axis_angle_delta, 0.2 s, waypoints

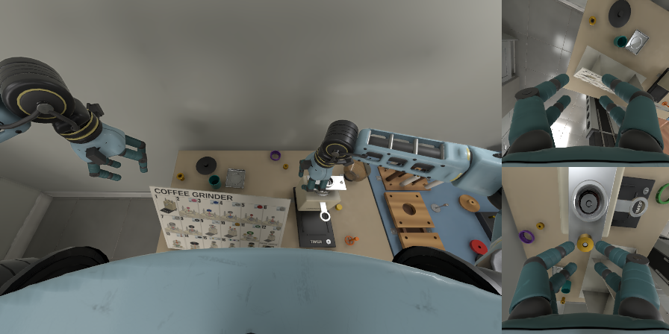R 368 -190 962, 0 5 -100, -100 -10 0, 28, tips 18 -22 131, 19 22 131, -19 22 131, -19 -21 131. L 332 297 1125, 0 0 -100, 35 -94 0, 44, tips 19 30 131, 19 -30 131, -19 -31 131, -19 30 131. Base. Head 0 62. Camera 117 0 1524, 47 0 -88, 0 -100 0

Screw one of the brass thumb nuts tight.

right position: -1.0 -0.4 0.0; rotation: 0.01 0.00 1.00 39.0; gripper: 2.9; thumb: 0.0 0.0 0.0; index: 0.0 0.1 0.1; middle: 0.0 0.0 0.0
left position: 0.0 0.0 0.0; rotation: 0.03 0.03 1.00 0.5; gripper: 4.5; thumb: 0.0 0.0 0.0; index: 0.0 0.0 0.0; middle: 0.0 0.0 0.0; ring: 0.0 0.1 0.0
base: 0.0 0.0 0.0
head: -0.1 0.0
